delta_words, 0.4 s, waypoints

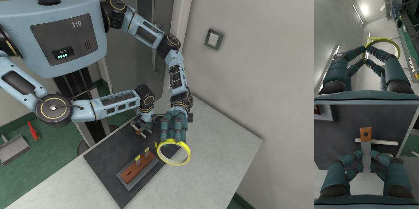R -17 656 441, 3 100 3, -78 0 63, 14, tips 19 -15 129, 19 15 129, -19 15 130, -19 -15 130. L 59 354 189, -27 -29 -92, 25 90 -36, 0, tips 19 7 130, 19 -10 130, -19 -12 132, -19 5 130. Base. Camera 730, 5 75 66, 100 -6 0

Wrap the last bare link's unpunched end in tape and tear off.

R left 5 up 35 near 20 tipaway 10 ccw 26 tipright 13 close 14t500518492i500471484m500471484r500529484 L right 1 up 26 away 4 tipaway 1 cw 4 tipleft 40 close 1t502481490i498533475m498531482r498471479
